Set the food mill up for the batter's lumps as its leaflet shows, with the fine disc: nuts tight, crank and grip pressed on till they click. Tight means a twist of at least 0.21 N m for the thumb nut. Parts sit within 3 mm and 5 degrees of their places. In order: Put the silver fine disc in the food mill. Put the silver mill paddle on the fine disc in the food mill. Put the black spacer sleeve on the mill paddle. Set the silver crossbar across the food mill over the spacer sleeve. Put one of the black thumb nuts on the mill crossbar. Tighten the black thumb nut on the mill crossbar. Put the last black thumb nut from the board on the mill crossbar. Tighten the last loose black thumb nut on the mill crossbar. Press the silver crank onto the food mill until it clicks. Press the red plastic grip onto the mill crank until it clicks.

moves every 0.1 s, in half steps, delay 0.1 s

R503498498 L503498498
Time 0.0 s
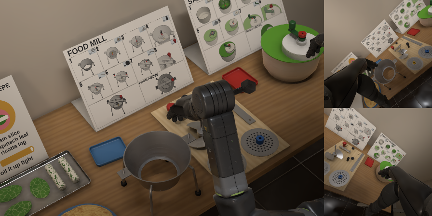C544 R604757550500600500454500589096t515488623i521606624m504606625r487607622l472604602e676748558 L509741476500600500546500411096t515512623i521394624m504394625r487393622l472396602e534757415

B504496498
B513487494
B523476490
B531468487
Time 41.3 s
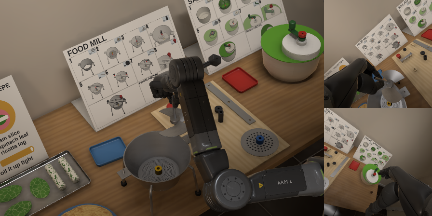C544 R617728576500600500459500591096t515488623i521606624m504606625r487607622l472604602e694719572 L492764523500600501553500415000t518463624i518445625m506455563r490457556l478458551e526759441

L459502436500506500500
L470514450
L478528464
L487554478498500501500
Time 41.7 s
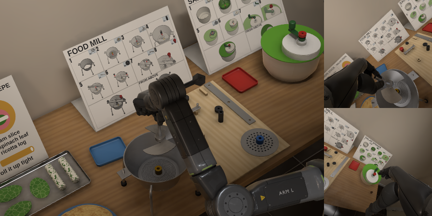C544 R617728576500600500459500591096t515488623i521606624m504606625r487607622l472604602e694719572 L483766508500600501549500413000t518463624i518445625m506455563r490457556l478458551e527765436

L496574489
L501572495
L503556498t500488495
L504540500
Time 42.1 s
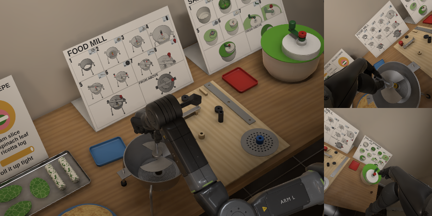C544 R617728576500600500459500591096t515488623i521606624m504606625r487607622l472604602e694719572 L480780505500600500549500413000t518463624i518445625m506455563r490457556l478458551e529773431

L503528501
L503512501
hold
L502496499
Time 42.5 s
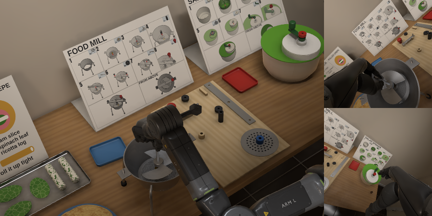C544 R617728576500600500459500591096t515488623i521606624m504606625r487607622l472604602e694719572 L481787505500600500549500413000t517463624i518445625m506455563r490457556l478458551e530776428

hold
L502494499
L503482498
L504466500
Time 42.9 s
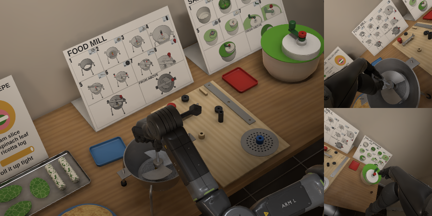C544 R617728576500600500459500591096t515488623i521606624m504606625r487607622l472604602e694719572 L480787505500600500549500413000t517463624i518445625m506455563r490457556l478458551e530776428

L503442501
L503424501
L503442501
L501478502
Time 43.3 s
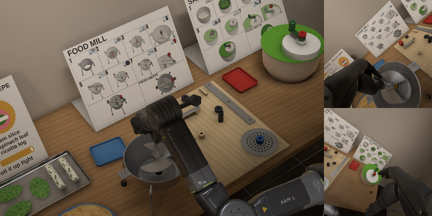C544 R617728576500600500459500591096t515488623i521606624m504606625r487607622l472604602e694719572 L480777505500600500549500413000t517463624i518445625m506455563r490457556l478458551e528771432

L498494501
L497496502
L499496503
L499502503
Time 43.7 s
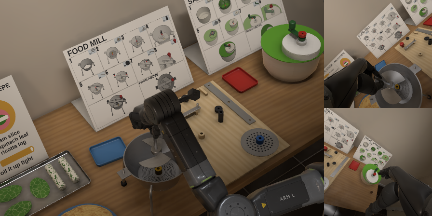C544 R617728576500600500459500591096t515488623i521606624m504606625r487607622l472604602e694719572 L480774506500600500549500413000t517463624i518445625m506455563r490457556l478458551e528769433

L501534502
L502564499
L502560496
L503540498
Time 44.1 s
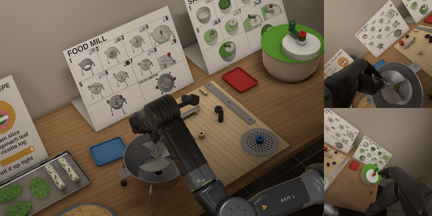C544 R617728576500600500459500591096t515488623i521606624m504606625r487607622l472604602e694719572 L479782506500600500549500413000t517463624i518445625m506455563r490457556l478458551e529772431

L504514500
hold
hold
hold
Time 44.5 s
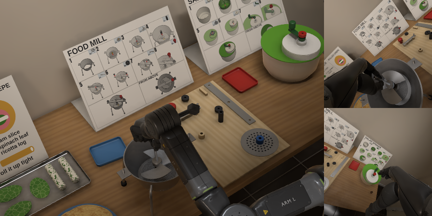C544 R617728576500600500459500591096t515488623i521606624m504606625r487607622l472604602e694719572 L479788506500600500549500413000t517463624i518445625m506455563r490457556l478458551e530774429

hold
L503498501
hold
L503498501
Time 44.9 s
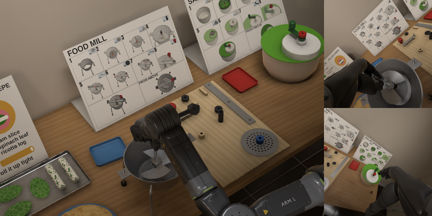C544 R617728576500600500459500591096t515488623i521606624m504606625r487607622l472604602e694719572 L479788506500600500549500413000t517463624i518445625m506455563r490457556l478458551e530774429

hold
L503498501
L503500501
L503502501
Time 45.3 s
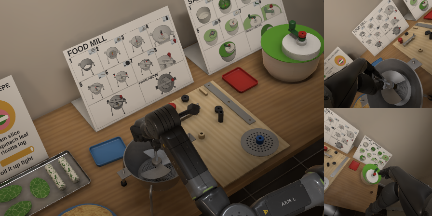C544 R617728576500600500459500591096t515488623i521606624m504606625r487607622l472604602e694719572 L479788506500600500549500413000t517463624i518445625m506455563r490457556l478458551e530774429

L502504499
L503506498
hold
hold
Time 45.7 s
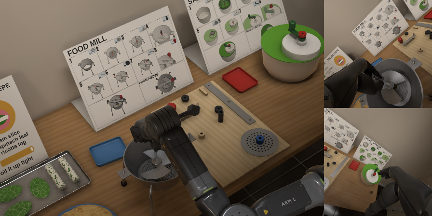C544 R617728576500600500459500591096t515488623i521606624m504606625r487607622l472604602e694719572 L479789507500600500549500413000t517463624i518445625m506455563r490457556l478458551e530775428

hold
L502500499
L502494499
L502492499
L503488501
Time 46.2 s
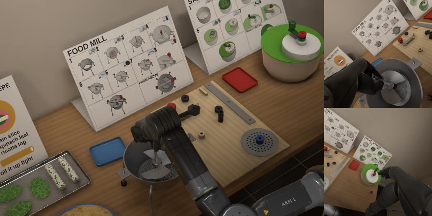C544 R617728576500600500459500591096t515488623i521606624m504606625r487607622l472604602e694719572 L479789506500600500549500413000t517463624i518445625m506455563r490457556l478458551e530775428

hold
hold
hold
hold
